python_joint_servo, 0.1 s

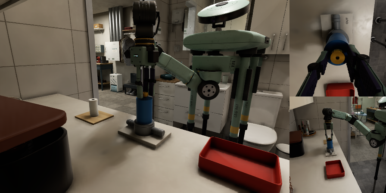R joints 54 120 -72 88 -59 106 128, 702 -18 169, 0 0 -100, -100 -9 0, 36. Torso joints 601. Base. Camera 1092 362 297, -69 -67 -26, -70 72 0
arm.servo_j([0.943, 2.090, -1.265, 1.537, -1.037, 1.854, 2.236])
arm.gripper.move(0.036)
torso.move(0.601)
base.move(0.000, 0.000, 0.000)

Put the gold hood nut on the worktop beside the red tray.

arm.servo_j([0.961, 2.140, -1.310, 1.539, -0.990, 1.808, 2.705])
arm.gripper.move(0.020)
